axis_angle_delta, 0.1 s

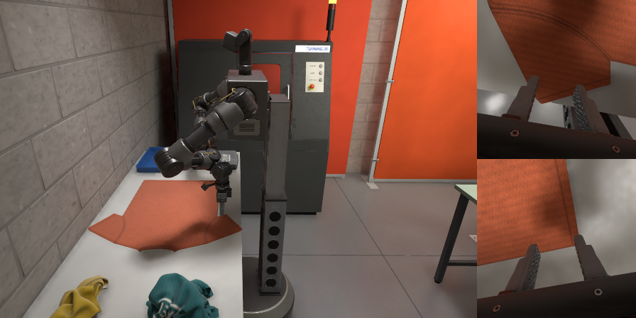R 237 -268 96, 0 0 -100, -2 -100 0, 46. L 158 211 106, 0 0 -100, -2 -100 0, 46. Base. Camera 108 1546 934, -2 -92 -39, -100 2 1

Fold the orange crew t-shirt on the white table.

right position: -2.0 0.1 -3.5; rotation: 0.73 -0.67 -0.10 0.2
left position: -3.4 -0.3 -4.0; rotation: -0.93 0.28 -0.23 0.2
base: 0.0 0.0 0.0
